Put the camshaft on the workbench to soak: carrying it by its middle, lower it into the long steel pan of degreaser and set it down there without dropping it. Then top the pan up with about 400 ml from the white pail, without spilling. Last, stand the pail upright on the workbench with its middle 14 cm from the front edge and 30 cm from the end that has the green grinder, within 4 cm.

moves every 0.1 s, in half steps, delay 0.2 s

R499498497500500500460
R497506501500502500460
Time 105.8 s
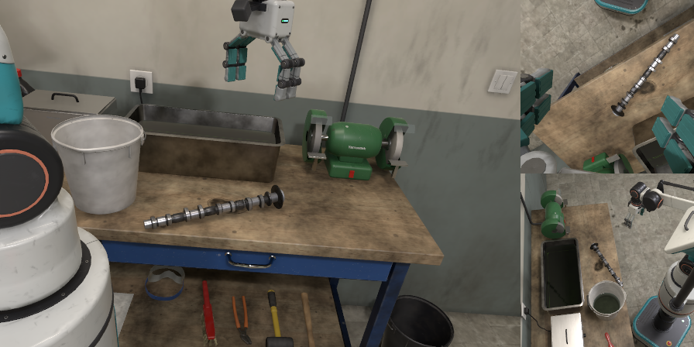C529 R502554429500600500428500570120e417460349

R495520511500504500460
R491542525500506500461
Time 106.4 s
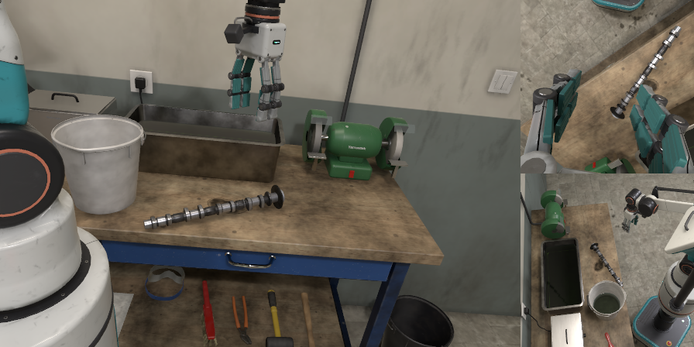C529 R500566436500600499433501574070e423459354

R483586549502512501500
R482586551500514500500
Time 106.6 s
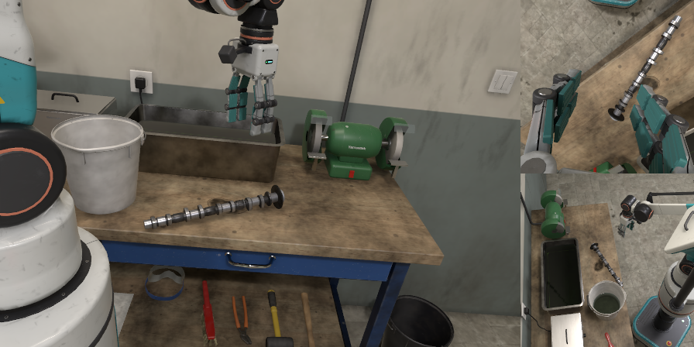C529 R499576442500600500436500577070e428460360

R484586552500514500500
R484586552502512501500
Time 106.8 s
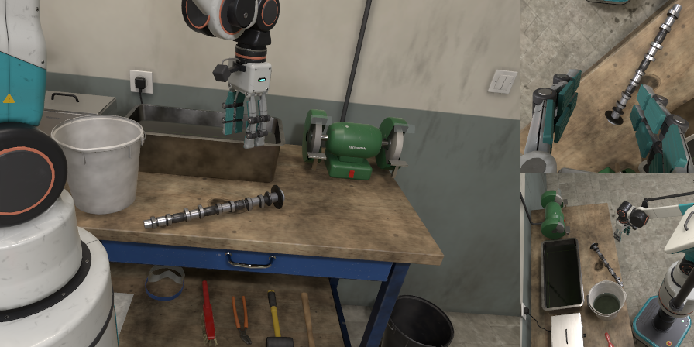C529 R497586448500600500440500580070e434461368

R484586550502512501500
R484586550502512501500
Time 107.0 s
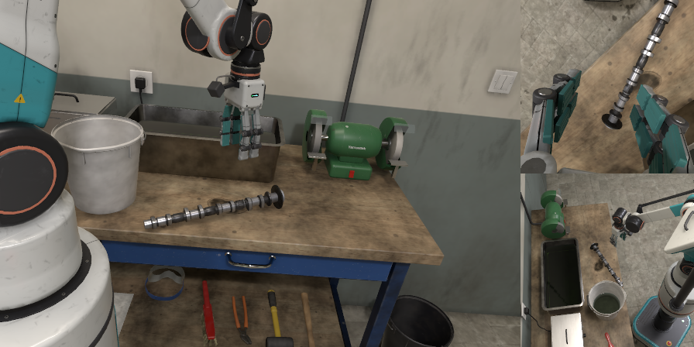C529 R495597454500600499445501583070e439463377

R484586550502512501500
R484584550500512500500
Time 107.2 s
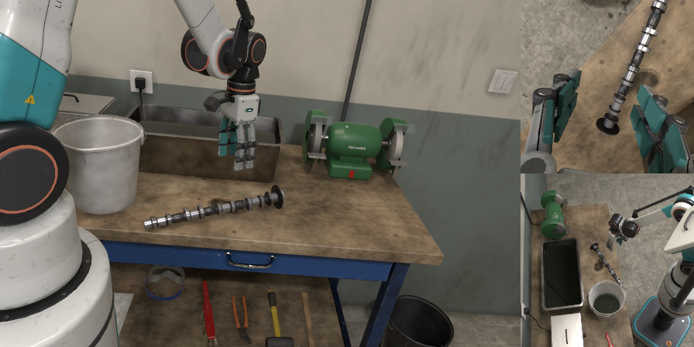C529 R493607460500600500449501586070e444467386

R483582547500512500500
R487566540502510501500
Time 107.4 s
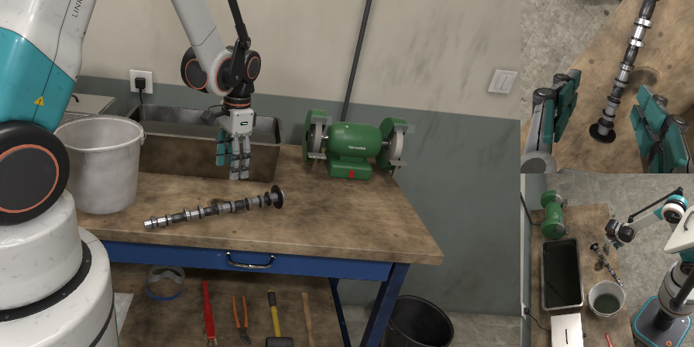C529 R491617466500600500453500588070e449472396

R490544526502506501500
R495522511500504500500
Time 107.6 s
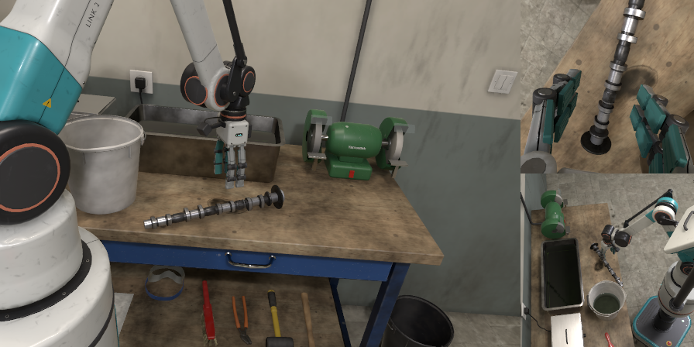C529 R489626471501600500457501590070e452478405

hold
hold
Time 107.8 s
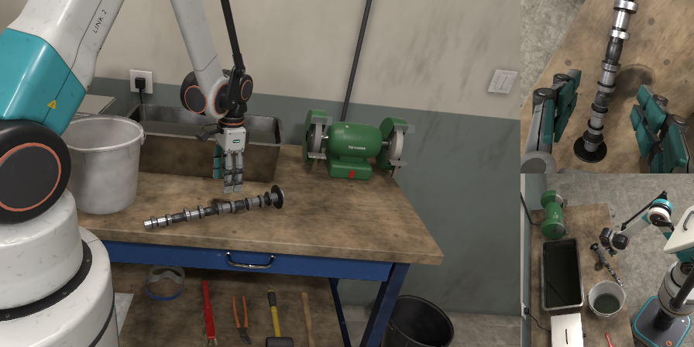C529 R489630474500600500458500591070e454482410

hold
hold
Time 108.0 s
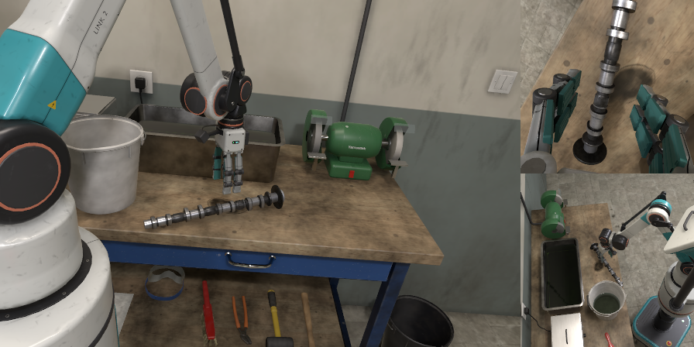C529 R488631474501600499459501591070e454483411

hold
R502494496
hold
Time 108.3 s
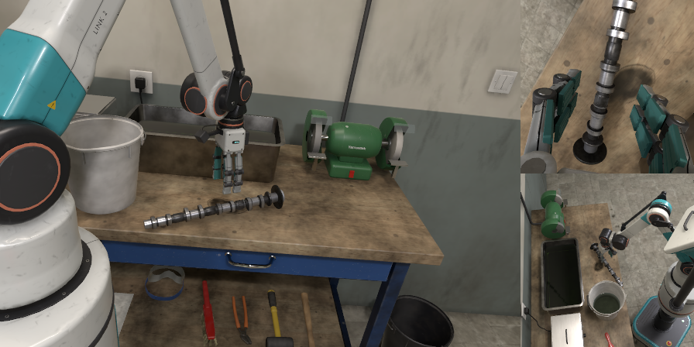C529 R489631474501600500459501591070e454483411

R500496496
hold
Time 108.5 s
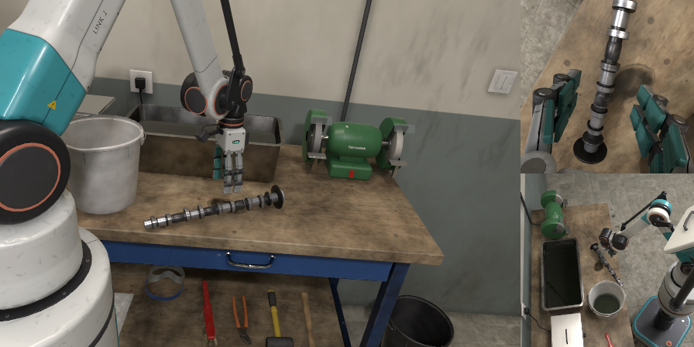C529 R489630474500600500459501591070e454483411

hold
R502508496
R502522496
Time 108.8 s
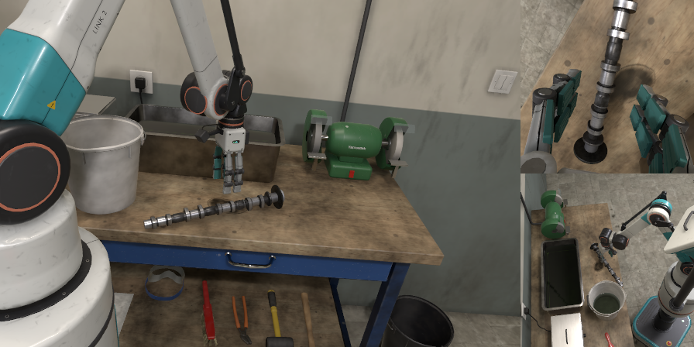C529 R489630474500600500459501591070e454482411

R501542498502498501500
R501556498
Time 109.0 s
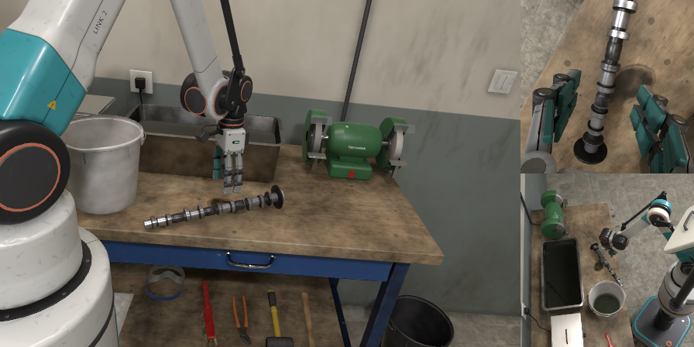C529 R489631474500600500459501591070e454483411

R502564496
R502562496
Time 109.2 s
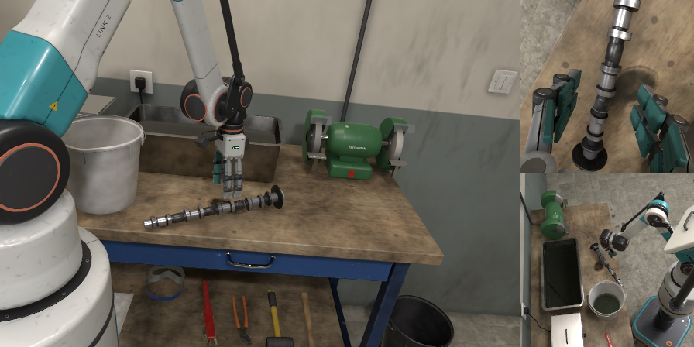C529 R489636474500600500458500591070e456486414

R501550498
R499538497
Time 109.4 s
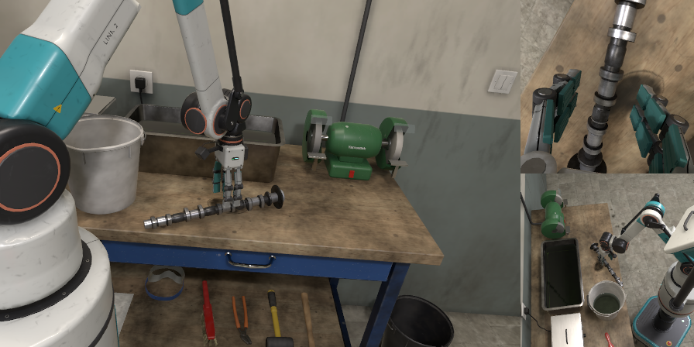C529 R489643474500600500458500591070e459491419

R499528497
R499518497
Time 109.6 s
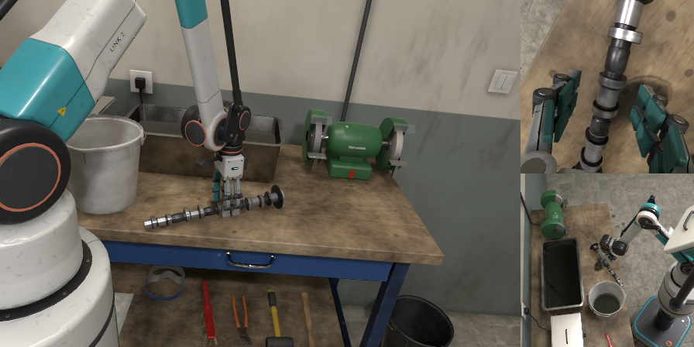C529 R489650474500600500458500591070e461496422

R501508498
hold
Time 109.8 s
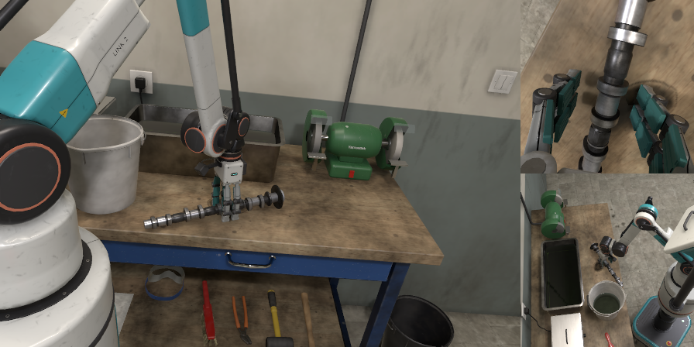C529 R489653474500600500458500591070e462498425

hold
R500496496500498500460
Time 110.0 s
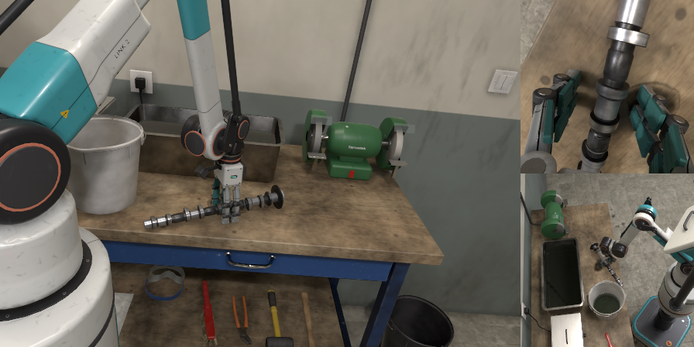C529 R489655474500600500458500591070e462500425

R500496496500498500460
R499498497500500500460
